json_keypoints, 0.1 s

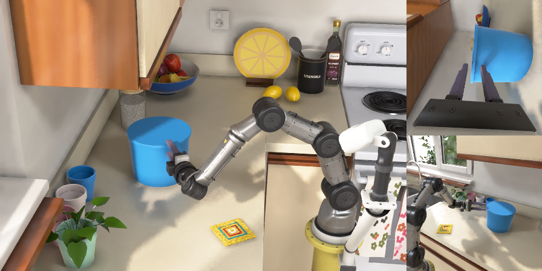R 514 -108 154, 42 -91 0, 0 0 -100, 30. Camera 244 1577 1101, 9 -88 -47, -99 -10 1
{"arm": {"points": [462.7, 1.2, 154.3, 513.5, -107.6, 178.9, 513.5, -107.4, 128.7]}}

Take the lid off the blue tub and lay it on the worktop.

{"arm": {"points": [465.0, -4.7, 154.4, 516.0, -113.4, 179.1, 516.0, -113.2, 128.9]}}
